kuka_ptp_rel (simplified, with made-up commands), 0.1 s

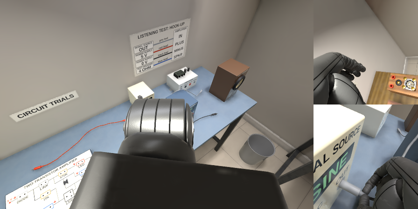R joints -7 22 55 58 -20 -51 103, 156 -706 836, 27 -26 -93, -74 -67 -3, 0, tips 14 32 90, 16 45 92, 6 38 53, -8 36 47, -19 35 43. L joints 20 131 2 101 128 -68 10, 400 403 1504, 0 0 -100, -100 0 0, 81, tips 13 10 103, 18 -89 104, 3 -90 105, -11 -90 102, -24 -88 86. Torso joints 928. Base. Head -83 48. Camera 60 -78 1596, 8 -66 -75, -99 -12 0

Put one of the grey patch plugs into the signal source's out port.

R: PTP_REL {A1 0.64, A2 0.57, A3 -0.21, A4 -1.15, A5 -0.29, A6 0.29, A7 0.21}
R: GRIP(0.5)
R: SET_thumb({thumb_x -0.1, thumb_y 1.0, thumb_z -0.5})
R: SET_index({index_x 0.0, index_y -0.6, index_z -1.4})
L: PTP_REL {A1 -0.11, A2 0.05, A3 0.07, A4 -0.01, A5 0.02, A6 0.04, A7 0.04}
SET_base({forward -0.1, left 0.1, turn_left -0.05})
